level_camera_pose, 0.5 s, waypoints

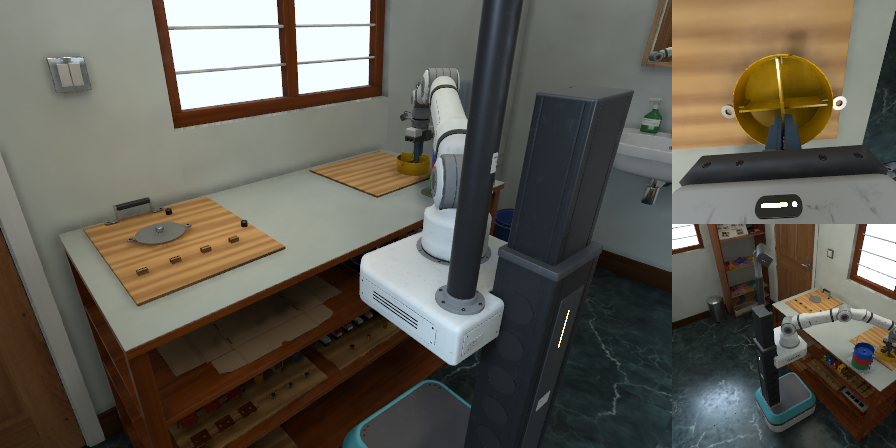R 312 477 1574, 0 100 0, 75 0 66, 2. Base. Camera 541, 0 43 90, 100 1 0
R578619644500600500575500566002 B500500500

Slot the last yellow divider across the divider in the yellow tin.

R578622644500600500575500566000
